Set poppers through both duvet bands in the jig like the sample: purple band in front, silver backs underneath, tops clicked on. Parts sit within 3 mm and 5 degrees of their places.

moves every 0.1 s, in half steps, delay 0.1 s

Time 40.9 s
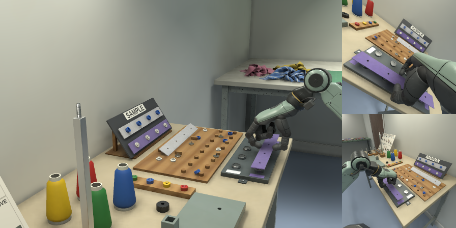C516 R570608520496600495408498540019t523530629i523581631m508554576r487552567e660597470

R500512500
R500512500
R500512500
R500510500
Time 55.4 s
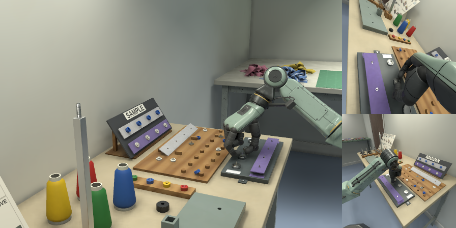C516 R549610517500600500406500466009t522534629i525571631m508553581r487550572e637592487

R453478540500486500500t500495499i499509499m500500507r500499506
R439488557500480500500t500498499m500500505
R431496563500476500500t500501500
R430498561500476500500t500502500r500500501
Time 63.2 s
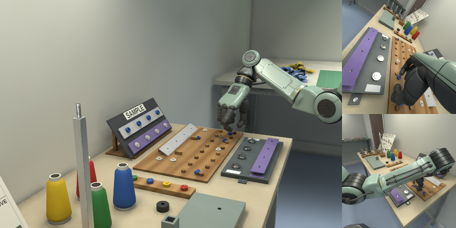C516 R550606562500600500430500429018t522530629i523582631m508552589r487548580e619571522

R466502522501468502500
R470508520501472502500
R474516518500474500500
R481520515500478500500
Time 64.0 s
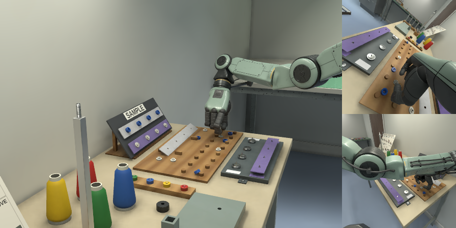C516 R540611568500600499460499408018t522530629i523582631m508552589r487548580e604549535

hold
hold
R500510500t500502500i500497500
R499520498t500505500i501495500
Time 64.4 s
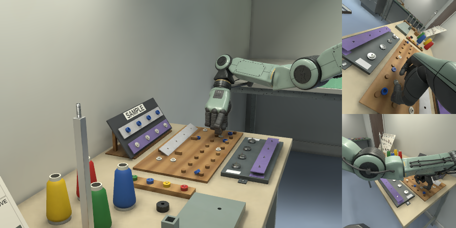C516 R540611568500600500460499408018t522530629i523582631m508552589r487548580e604549534

R499520498i501495500
R498516501i501495500
R500510500t500502500i500495500
R500504500t500502500i500495500
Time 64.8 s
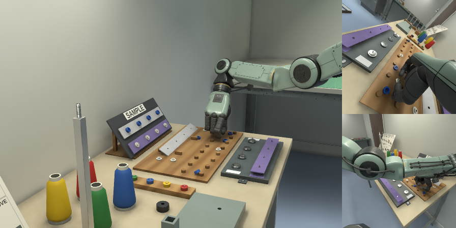C516 R540615568500600499460499408011t522534629i524577631m508552589r487548580e604548535

Rt500502500i500495500
Rt500503500i501495500
Rt500503500i501495500
Rt500504500i501495500
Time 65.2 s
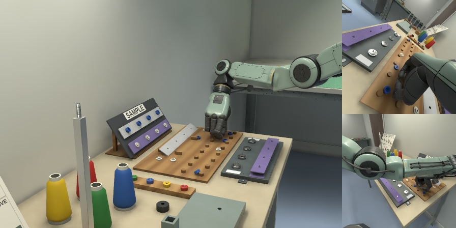C516 R540616568500600500460499408005t522537629i524571631m508552589r487548580e604548535

Rt500500499i500498499
Rt500502498i500497497m500500497r500501497
R500500500m500500496r500500496
R500490500t501505499i501496499
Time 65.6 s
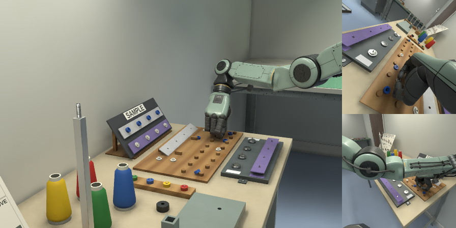C516 R540616568500600500460499408004t522537629i524569631m508552588r487549578e604548535

R502476499m500500496r500500497
R503462494500508500500m500500496r500500497
R506456486500514500500t500504498i500496498m500500496r500501497
R513466473499518498500
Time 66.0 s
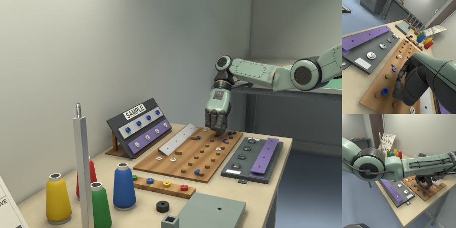C516 R541609567500600500456500410004t522538629i525569632m508552583r487549574e606554532

R517482464499522498500
R521492458500522500500m500501499r500501498
R523496454500524500500
R525498449499528498500
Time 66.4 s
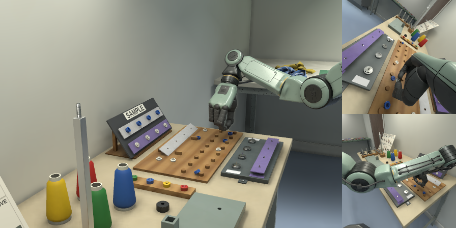C516 R544605561500600500444500417004t522537629i524569632m508553581r487550572e612564525

R527500443499530498500
R528502442500532500500
R530502441498534501500
R531500439497534499500
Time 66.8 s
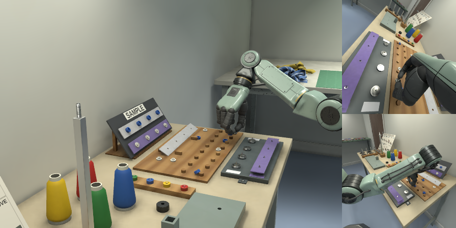C516 R551605547500600501425501434004t522537629i524569632m508553580r487550571e625581510

R528506442499530498500
R524514451500524500500
R516520467500518500500
R509522482497512499500
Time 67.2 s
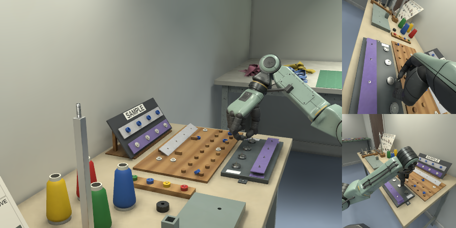C516 R556606537500600501413501451004t522537629i524569632m508553580r487550571e632588500

R503518494
hold
R500502500500500500500
hold
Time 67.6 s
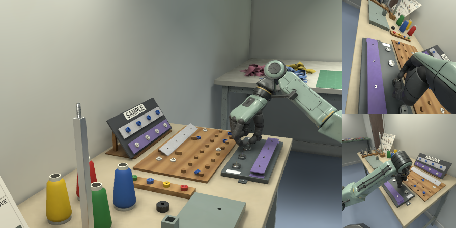C516 R557610534501600500410500455004t522537629i524569632m508553580r487550571e635590496

hold
R498504501
R498510501
R498510501
R500508500
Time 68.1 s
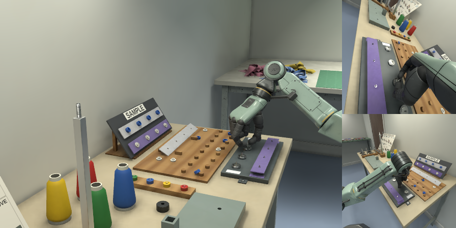C516 R557611534501600500410500456004t522537629i524569632m508553580r487550571e635590496

R500506500
R500506500
hold
hold
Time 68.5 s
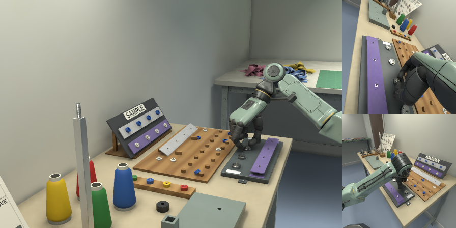C516 R557612534500600500410500455005t522537629i524569631m508553580r487550571e635590496

Rt501503499i501497499
R502504499t500501500i500499500
R502502499t500499500i500501500
hold
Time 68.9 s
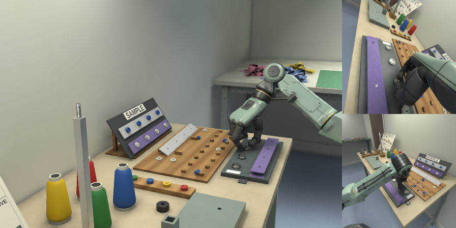C516 R557612534500600500410500455005t522537629i524568631m508553580r487550571e636590496

R500498500t500499500i500502500
R498492501t500498500
R496480502t500497500i499505500m500500501r500500501
R489470506500502500500t500495500i499509500m500499505r500499505
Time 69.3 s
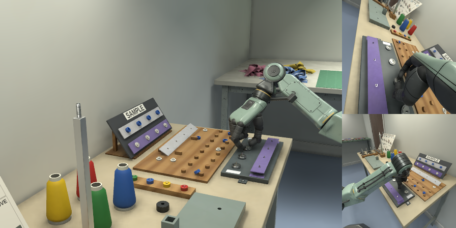C516 R557612534501600500410500456007t522536629i524570631m508553580r487550571e635590496

R470472516500510500500t500492501i498511500m500499506r500499506
R449478524500520500500t500490501i499511499m500500506r500499506
R434488533498528501500t500493499i499509499m500500504r500499504
R426494539498532501500t500497499m500500503r500499503
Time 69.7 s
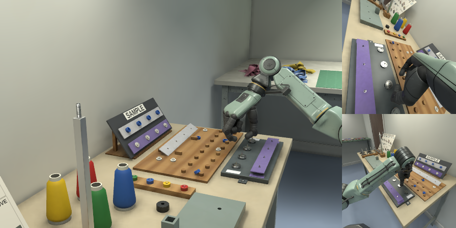C516 R551606537501600500407501463021t522527630i523582631m508552586r487549577e630587500

R426498539498534501500t500501499
R428500535498536501500
R432500533499536503500
R433498535499536503500
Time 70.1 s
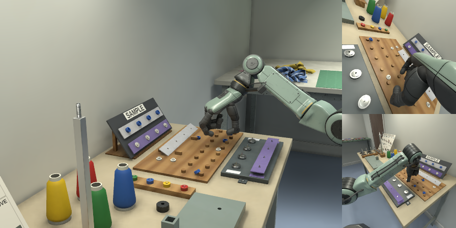C516 R534605546501600497401501487025t522525629i522587630m508552589r487548579e622582504

R433498535501536502500
R431500536501536502500
R428500535499536503500
R428500535499534503500
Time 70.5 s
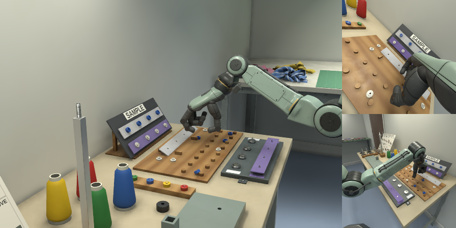C516 R519605553500600495401501514025t522525629i522587630m508552589r487548580e614577506

R435504532501528502500
R446506526501522502500
R462512518501516502500
R481516510501510502500
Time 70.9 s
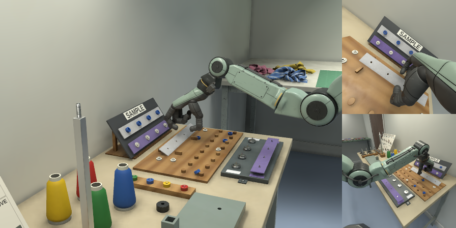C516 R505606560499600494406501535025t522525629i522587630m508552589r487548580e604569509

R494512505
hold
hold
hold
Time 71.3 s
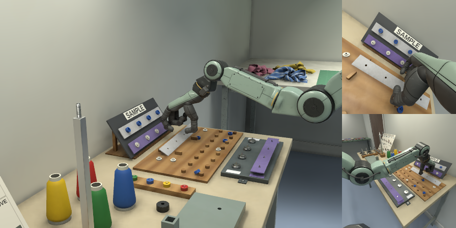C516 R502608562498600494408500539025t522525629i522587630m508552589r487548580e603568510

hold
R500514500
R500528500
R500532500
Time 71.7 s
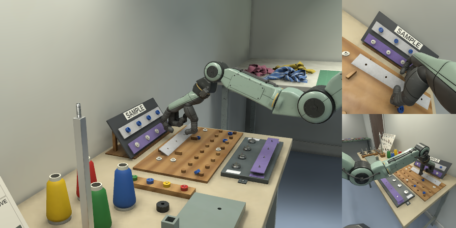C516 R502610562498600494408500539025t522525629i522587630m508552589r487548580e603568509

R500530500
R502522499
R500510500
R496504500
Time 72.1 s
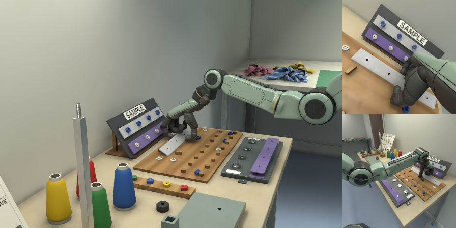C516 R502616562498600494408500539025t522525629i522587630m508552589r487548580e604569509

R490500503
R490498503i500500501
R491498505
R493498504m499500501
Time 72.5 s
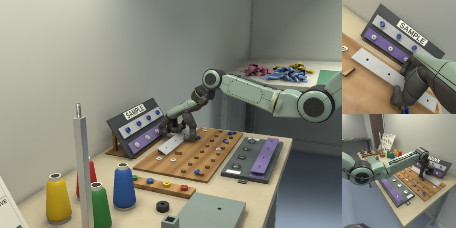C516 R501616562498600494408500539026t522525629i522587630m508552589r487548580e602568509

R492498502
R492496502t500501499
R493492504t500502499m500501502
R495490503
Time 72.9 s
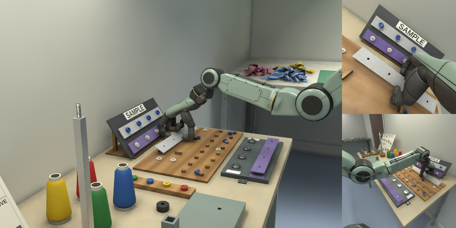C516 R499615563498600494408500539025t522525629i522587631m507552590r487548580e601567510

R496490502t500501500m501500500
R502494499
R507498496t500499501
Rt500499500
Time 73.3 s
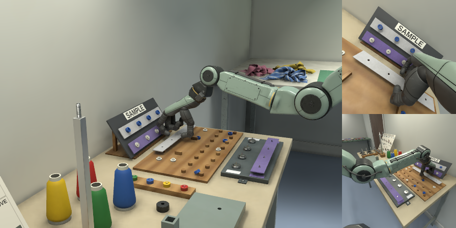C516 R499613563498600494408500539024t522526629i522587631m508552590r487548580e601566510

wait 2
Rt500502500i500498500
Rt500505500i501495500
Ri501495500
Rt500504500i501495500
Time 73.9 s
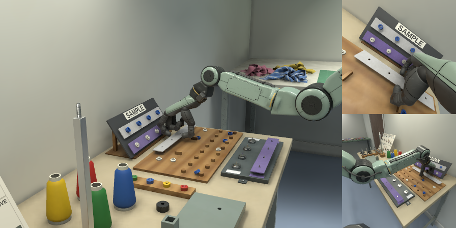C516 R500613563498600494408500539022t522527629i523585631m508552590r487548580e601567510

Ri500495500
Rt500498500i500499500
Rt500501499i500497498m500500498r500500499
Rt501504498i501496497m500499496r500500496
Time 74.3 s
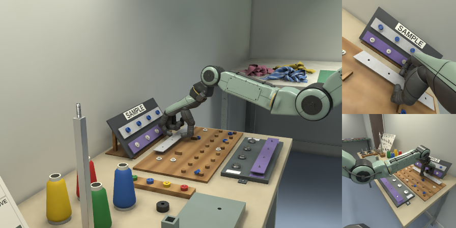C516 R500613563498600494408500539019t522529629i523581631m508552590r487548580e601566510

hold
Rt500506498i501494498m500500496r500500496
Rm500500496r500500497
Rm500500496r500500497
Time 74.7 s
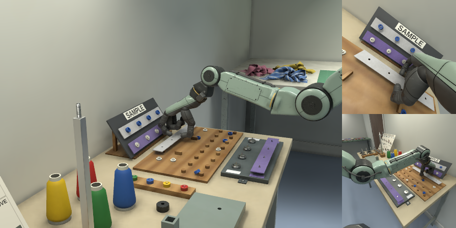C516 R500613563498600494408500539018t523530629i523581630m508552585r487548575e601566510

Ri501493498m500500496r500500497
R500498500m500500496r500501497
R500488500
R502474499m500500497r500501497
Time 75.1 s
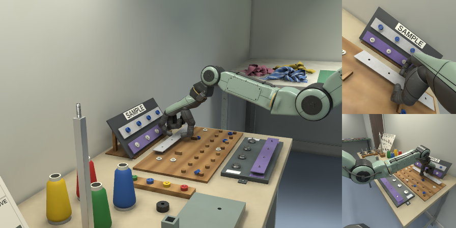C516 R500613563498600494408500539018t523530629i523581631m508552580r487549571e601567510

R510460493
R523454483m500501498r500501498
R547468469
R565486457m500502498r500502499
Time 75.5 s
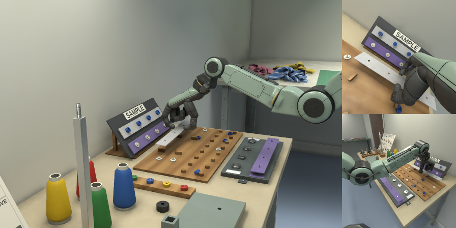C516 R505604559497600495408499539018t523530629i523581631m508553577r487550568e605571508

R579496448
R586500444499498498500
R587502441
R587502441498498496500
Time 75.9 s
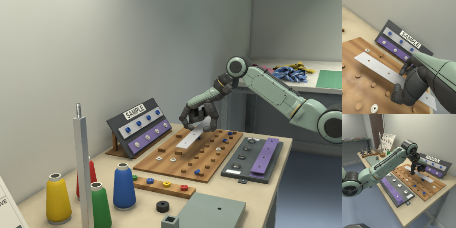C516 R521603548497600495408499539019t523530629i523581631m508554576r487552568e615580501

R587502441
R587502443498498496500
R584502445
R579504448499498498500
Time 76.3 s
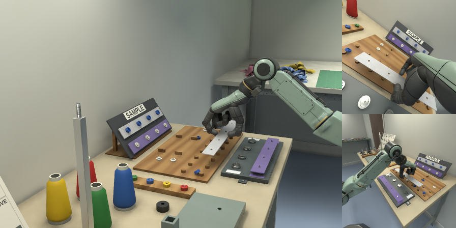C516 R540603536498600495407500538019t523530629i523581631m508554575r487552568e630589491

R567510456
R552516466496498497500
R532520479
R515522490
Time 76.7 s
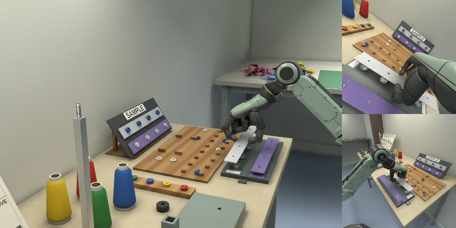C516 R553605527498600494407500537019t523530629i523581631m508554575r487552568e642594482

R505516497
hold
hold
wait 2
R500504500495498503500
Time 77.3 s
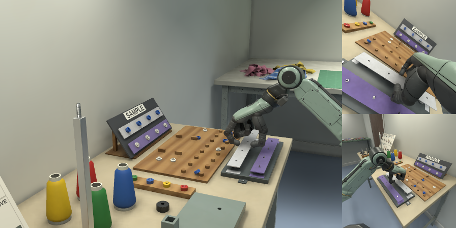C516 R555608526499600494407501537019t523530629i523581631m508554575r487552568e645595480

R501506502489498506500
R502508504
R501510502
R499512498
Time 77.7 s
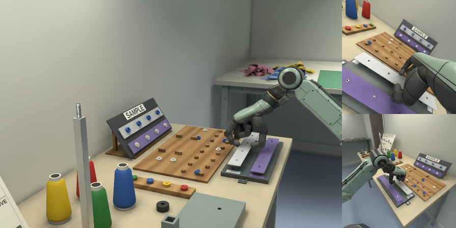C516 R555609526496599489407501536019t523530629i523581631m508554575r487552568e646595481

R499512498
R500508500
R501506502
hold
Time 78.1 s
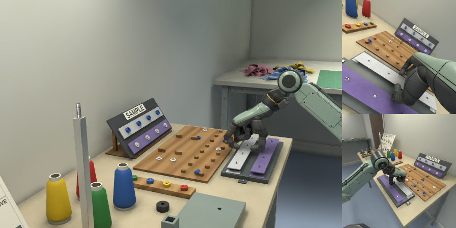C516 R554612526497599489407501536019t523530629i523581631m508554575r487552568e647595480

hold
hold
R500502500t500503499i501496499
Rt501500500i500499500
Rt500499500i500501500
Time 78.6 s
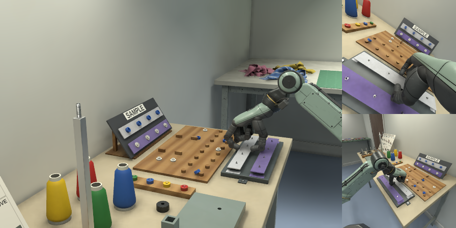C516 R555612526496599489407500536019t523530629i523581631m508554575r487552568e647595480

hold
R499498498t500498500i500502500
R499490498t500498500i500502500
R496480502i500503500m500499503r500499502
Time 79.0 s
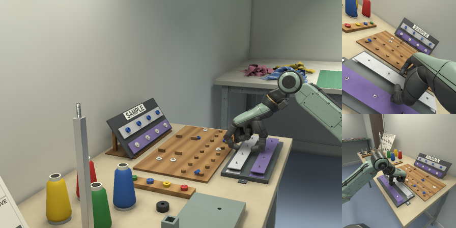C516 R555611526496599489407501536021t523528629i523583631m508554575r487552568e647595480

R490472507i499502500m500498508r500498506
R472472515502502499500m500498509r500497508
R452478525505504497500m500499508r500498508
R436488533509504495500t499500500m500500506r500499506
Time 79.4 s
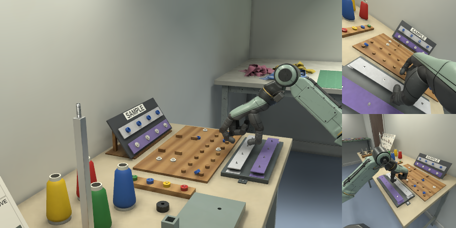C516 R550606529497599490407500537022t523527629i522585631m508552584r487549574e642594483

R431498536512504496500m500501504
R440510532512504498500m500501503r500500502
R454520524509502500500
R473524514506502499500
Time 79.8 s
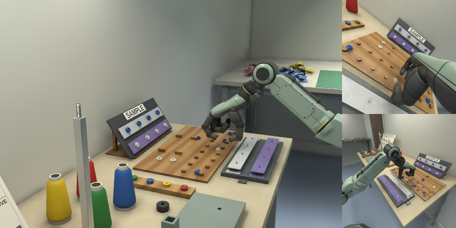C516 R537607536500600498408501539022t522527629i522585631m508553589r487548579e631590489

R489522506
R498516501503500501500
R502506499
hold
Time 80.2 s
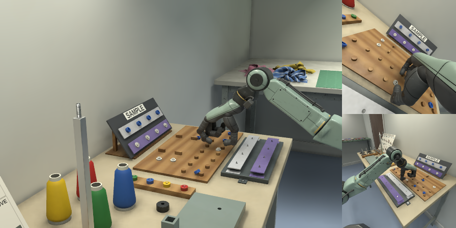C516 R534611538500600500408500540022t522527629i522585631m508553589r487548579e629590489

hold
hold
R500510500t500504500i500496500
R500518500t500505500i500495500
R500520500i500495500
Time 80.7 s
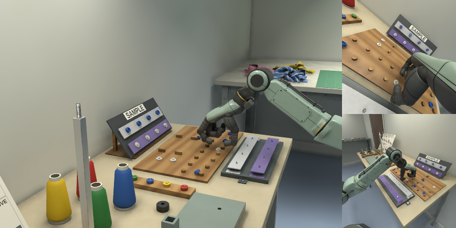C516 R534612537500600500408500540021t522528629i522584631m508553589r487548579e630590488

R500516500t500503500i500495500
R500510500i500495500
R500506500t500502500i501495500
Rt500502500i501495500
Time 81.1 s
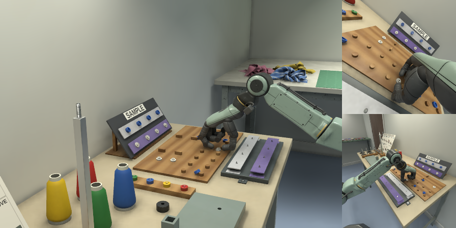C516 R534615537500600500408500540013t522533629i523577631m508553589r487548579e631591488

Rt500503500i501495500
Rt500504500i500495500
Rt500504500i500495500
Rt500504500i500495500
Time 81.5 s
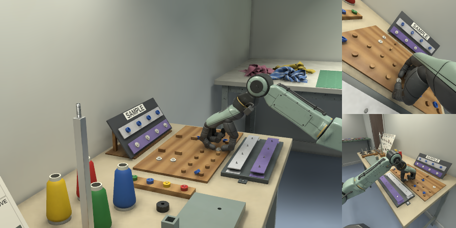C516 R534616537500600500408500540007t522536629i524571631m508553589r487548579e631591488

Ri501495500
R500498500t500500499i500498499
R501490502t501501498i501497498m500500497r500501497
R503476501m500499496r500500496
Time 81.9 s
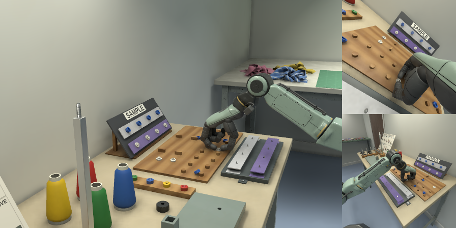C516 R534615537500600500408500540004t522538630i524568632m508553589r487548579e631591488

R508460498500502500500t501505498i501496498
R520454494t500505498m500500496r500500497
R545464488500504500500m500500496r500500497
R572480483500506500500m500500496r500501497
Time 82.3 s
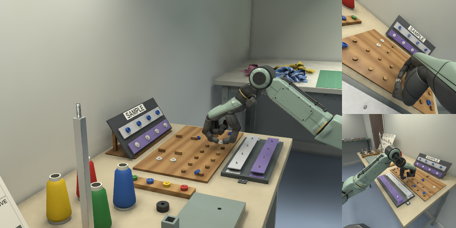C516 R538607537500600501409500541004t522537629i525568631m508552584r487549575e632591487

R590492478500506500500
R596500477500506500500m500501498r500501498
R592504477499508498500
R584504479
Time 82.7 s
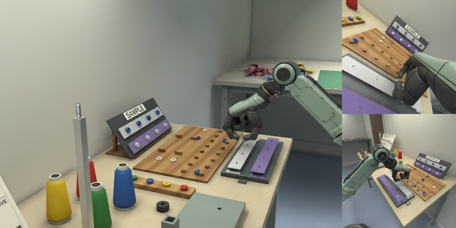C516 R555605533499600501411499545004t522537629i525568631m508552581r487549572e643595481

R572504483499504498500
R558508485499504498500
R537514489
R520518494499502498500
